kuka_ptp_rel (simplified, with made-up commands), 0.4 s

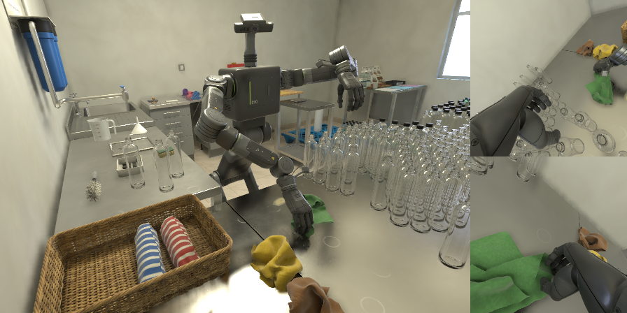R joints 73 36 -111 85 30 -49 93, 541 -208 13, 2 0 -100, 99 -15 2, 27, tips 16 31 122, 21 71 124, 4 75 124, -12 76 122, -27 78 109. L joints 99 52 -78 119 78 -77 46, 438 150 383, 0 0 -100, -92 39 0, 51, tips 15 -14 124, 21 -80 125, 4 -80 125, -13 -81 122, -27 -83 110. Torso joints 363. Base. Camera 1037 -816 604, -77 52 -38, 57 82 -4

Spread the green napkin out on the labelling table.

R: PTP_REL {A1 -0.18, A2 0.19, A3 0.11, A4 0.38, A5 -0.76, A6 -0.12, A7 0.56}
R: GRIP(0.0)
R: SET_thumb({thumb_x -0.5, thumb_y 2.4, thumb_z 1.3})
R: SET_index({index_x 0.7, index_y -6.2, index_z -0.2})
R: SET_middle({middle_x 0.0, middle_y -8.4, middle_z 0.5})
R: SET_ring({ring_x 0.0, ring_y -11.8, ring_z 0.1})
R: SET_little({little_x 0.1, little_y -11.4, little_z 0.0})
L: PTP_REL {A1 0.04, A2 0.08, A3 0.03, A4 0.15, A5 0.02, A6 -0.03, A7 0.07}
L: GRIP(51.5)
